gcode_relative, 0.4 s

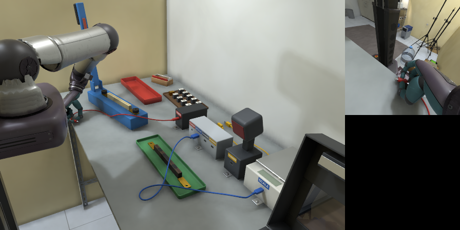R 212 405 3, 12 -37 -92, -95 -32 0, 0, tips 17 35 106, 23 56 107, 7 43 65, -10 41 57, -22 41 52. Base. Camera 127 -727 583, 38 80 -46, 90 -43 0

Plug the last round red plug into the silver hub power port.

G91 G1 X-0.1 Y0.7 Z37.6
M100 (middle) 0.0 1.0 -1.5
M100 (ring) -0.9 1.5 -1.1
